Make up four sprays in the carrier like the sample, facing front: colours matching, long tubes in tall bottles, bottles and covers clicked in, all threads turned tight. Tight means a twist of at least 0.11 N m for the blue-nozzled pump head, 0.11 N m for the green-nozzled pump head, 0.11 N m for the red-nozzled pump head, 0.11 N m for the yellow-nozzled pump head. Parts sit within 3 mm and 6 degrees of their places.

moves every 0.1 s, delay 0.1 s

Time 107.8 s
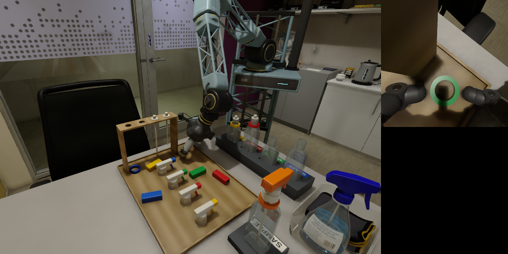C528 R501621433458588521533494594046t500464658i530624657m500534661r470624657e521467487

Rt500505500m500497500
Rt500504499i500498502m500495498r500498502
Rt500504499i500496504m500494498r500494505
Ri500494505r500493506
Rt500503499i500492506r500492506
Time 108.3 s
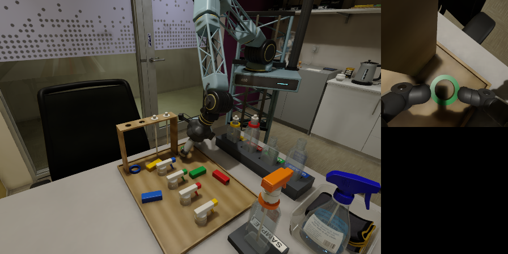C528 R501621433458588521533493594035t500470658i530621660m500528660r470620661e521467487

Ri500492506r500492506
Ri500492506r500492506
Ri500492505r500492505
R500494500i500492505r500492505e498497505
R501477500i500492505r500494504e503486511
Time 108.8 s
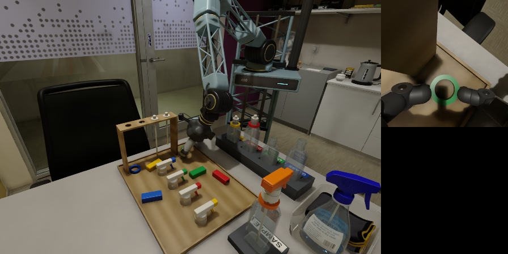C528 R501620433458588521533493594034t500470658i530609669m500527660r470608669e521466488

R503458499t500504499i500494504m500495498r500494503e510472516
R510443497i500493504m500494498r500493504e518463519
R518439494501501500500t500505498i500493504e522462518
R528441490i500493503m500492497r500494503e526465513
R538447485501501500500t500506498i500495503r500495502e527470506
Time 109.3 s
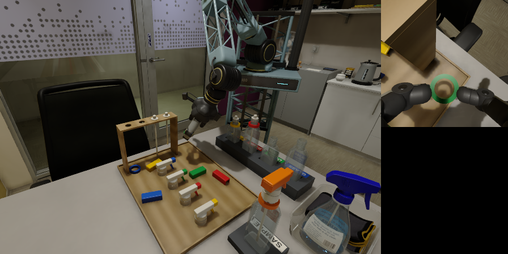C528 R508592431458588521533493594033t500470658i530599674m500527660r470600674e530449497

R547455482501502500500i500496502m500491497r500495502
R554464481501503499500
R558471479m500490496
R560475478500502500500e524494483
R561480477500503500500e522499480
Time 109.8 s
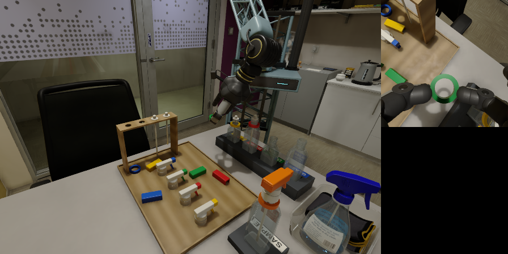C528 R537573421459588523537493593033t500471658i530595676m500527660r470595676e545440493

R560485477501503500500e521502477
R557490479501502500500e521504476
R551494481500502500500e518505477
R542497485
R539501486500502499500
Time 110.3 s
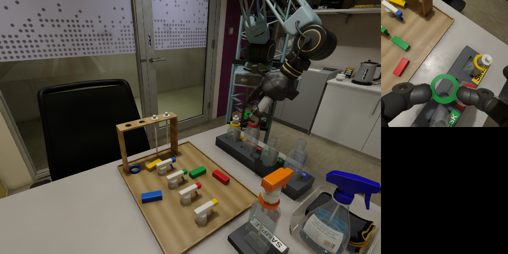C528 R565568411459588525540493591033t500471658i530595676m500527660r470595676e555441482

R545508484500502499500
R546516483
R535526487500501500500
R519527493e503521478
R507516498e498513490
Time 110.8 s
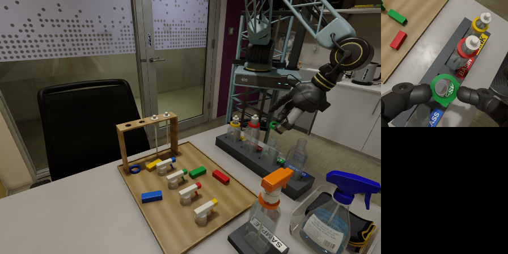C528 R584578405460588526543493590033t500471658i530595676m500527660r470595676e562450468

R501505500e498503498
hold
hold
R497506500499500499500
R496511501497500498500
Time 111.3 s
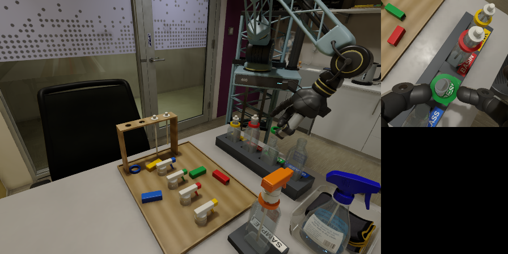C528 R584580404461588525543493590033t500471658i530595676m500527660r470595676e562451467

R496512501
R499508500499500499500
R500505500
R500505500
R500507500
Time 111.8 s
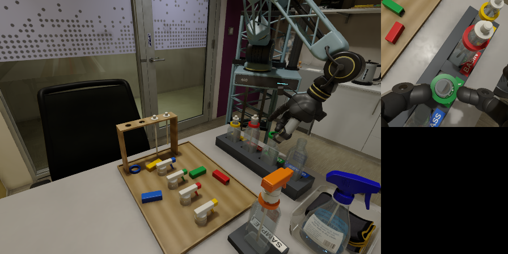C528 R583584405462590523543494590033t500471658i530595676m500527660r470595676e560452467

R500509500
R500513500
R500516500
R500515500
R500511500
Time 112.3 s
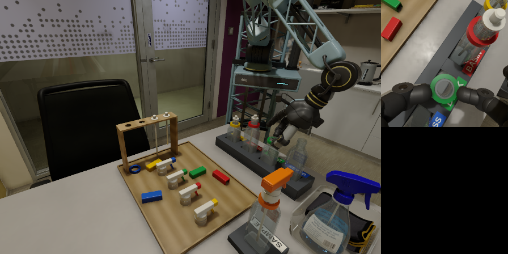C528 R583591405462589524543494590033t500471658i530595676m500527660r470595676e560456464

R499505500
R500502500
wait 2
Rt500505498m500493497
R500501500t500502499m500498499
Rt500499500m500501500
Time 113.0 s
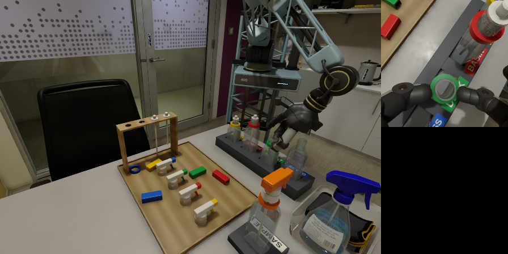C528 R583592405462590523543495590033t500471658i530595676m500527660r470595676e560457463

hold
R499499500t500498500m500501500
R499498500t500497500i500505497m500503500r500505498
R500493500t500494500i500516491m500506500r500515492
R500488501i500517491r500517491
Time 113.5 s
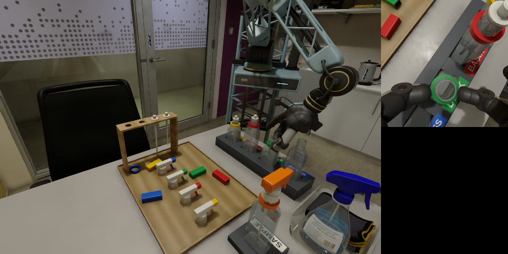C528 R583592405462590523543494590037t500469658i530597675m500529661r470597675e560456464

R500481501i500516490r500516490
R500478500i500515489r500515489e499490510
R500484500i500511491r500512490
R500494500i500509493r500509493
Rr500505496
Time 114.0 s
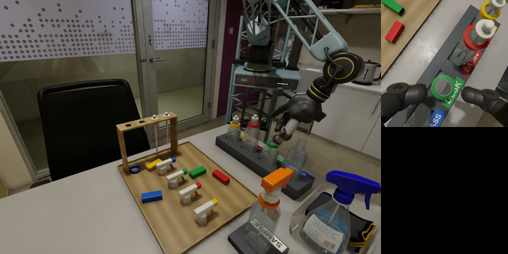C528 R583584405462590523543495590046t500464658i530621660m500534661r470621660e560452467

Ri500502498
R499498501
R492489502499503499500
R482480503498506498500i500504496
R466475507497511496500i500505496
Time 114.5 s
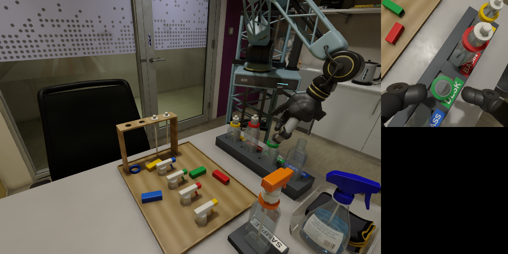C528 R581581405464590524545495589046t500464658i530620661m500534661r470624657e558449471

R453474510497515495500i500504496m500498499
R444476512496518495500t500504500i500503497m500494499e471485539
R441478512495520495500t500507500m500491500
R440482512494520495500t500510500m500489500
R440485513494520495500t500511500m500489500
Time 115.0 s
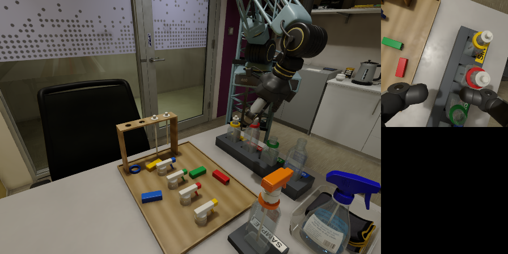C528 R555569410479595525569496572036t500468658i530624657m500528660r470624657e545442490

R439488513493520496500t500511500m500495500
R438491513493520496500m500495500e477497533
R438494514493520497500t500498499i500499501m500497499r500499501e477500531
R438496514492520498500t500496500i500501500m500499500r500501499e479501529
R439497514492520498500t500499500m500499500
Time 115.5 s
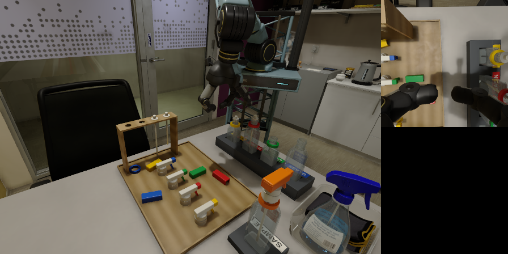C528 R522564416494598518590497543017t500478658i530624657m500518660r470624658e533440507

R439498513492520499500t500500499r500501499
R438500513492520500500t500503498i500498502m500496498r500498502
R440501513492520500500t500503500i500500499m500499500r500500501
R449502512493517500500t500501500i500500499m500499500
R459502510494513501500t500503499i500499501m500497499r500498502
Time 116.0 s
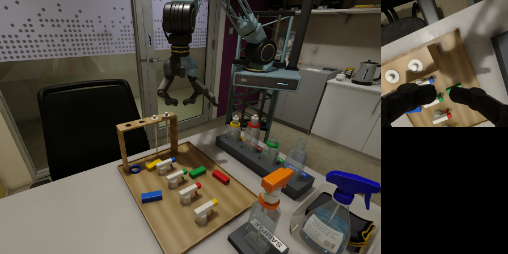C528 R491563422501600504600499507015t500478657i530623659m500516659r470624657e524443518

R478501505497508501500t500502500i500505496m500501500r500500499
R493500502i500505496m500502501r500501499
R500500500500500501500t500501501
Rr500505496
R501502500r500504497
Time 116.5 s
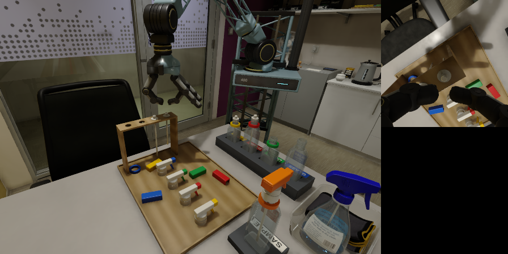C528 R482564424500600500600500498014t500480658i530624657m500518660r470622659e523443519

R501516500r500502498
R500529500e489512496
R500529500
R500520500r500502498
R501510500
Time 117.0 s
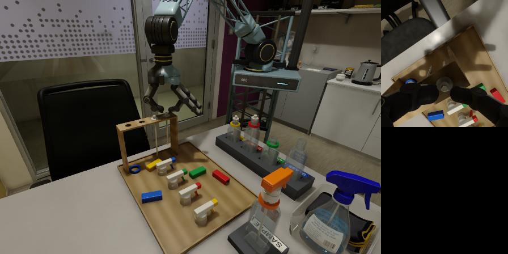C528 R482574424500600500600500498015t500480658i530625657m500518660r470623659e519448517

hold
hold
Rt500501500m500499500r500502498
Rt500504500m500495500
hold
Rt500504500
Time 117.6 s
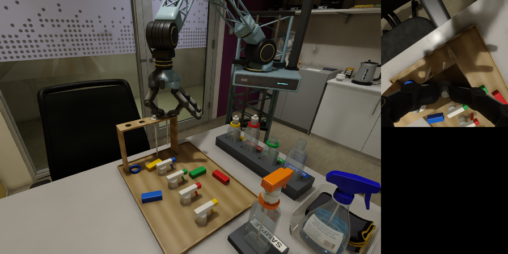C528 R482575424500600500600500498009t500482657i530625657m500515660r470622659e519448517

Rt500499500m500499500
Rt500501499i500498502m500497498r500501499
Rt500503498i500493506m500493497r500497503
Rt500504498m500493496r500493506
Rt500505498i500492507m500492497r500491507
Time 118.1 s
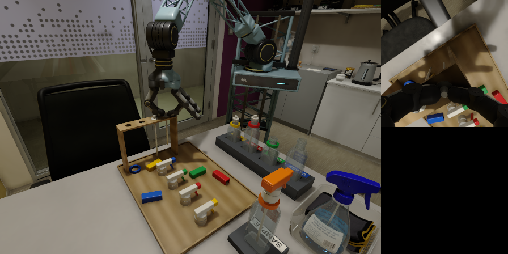C528 R482575424500600500600500498007t500483657i530620661m500514659r470619662e519448517

Ri500492506r500491507
Ri500492506r500493505
Ri500492506r500495504
Ri500492505
R500497500
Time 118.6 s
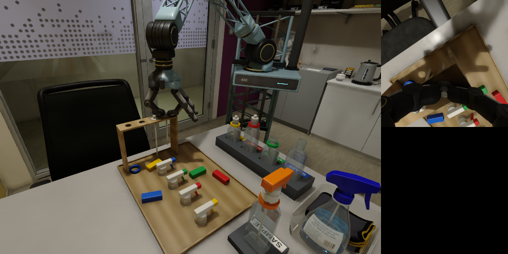C528 R482575424500600500600500498007t500483657i530609669m500513659r470609670e519448517

R500482500i500498501
R500462500t500505498i500496502m500492496
R501444500i500495503
R500436500
R500439500
